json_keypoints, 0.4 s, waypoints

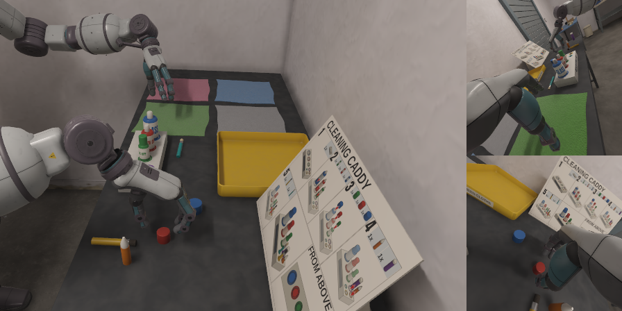R 773 -288 55, 1 1 -100, 100 -2 1, 52, tips 21 22 153, 30 94 154, 5 95 154. L 684 320 97, 14 -22 -97, -48 84 -26, 119, tips 21 14 152, 30 -130 154, 6 -130 154. Base. Camera 881 -876 611, 6 84 -54, 100 -3 6
{"right": {"points": [772.2, -289.5, 174.9, 737.4, -287.4, 54.6, 809.5, -288.6, 55.3], "thumb": [21.1, 21.9, 152.9], "index": [30.1, 94.0, 154.1], "middle": [5.4, 94.8, 154.1]}, "left": {"points": [667.9, 346.7, 212.5, 651.2, 378.3, 78.6, 717.5, 261.7, 114.9], "thumb": [21.5, 13.5, 151.9], "index": [29.9, -129.6, 153.6], "middle": [5.8, -130.2, 154.5]}, "base": [0.0, 0.0, 0.000]}

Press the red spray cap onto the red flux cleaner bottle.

{"right": {"points": [771.4, -289.0, 152.4, 737.1, -287.0, 31.9, 809.4, -288.1, 32.9], "thumb": [21.2, 21.6, 152.9]}, "left": {"points": [667.8, 346.7, 212.4, 651.1, 378.3, 78.4, 717.4, 261.7, 114.7]}, "base": [0.1, 0.1, 0.000]}
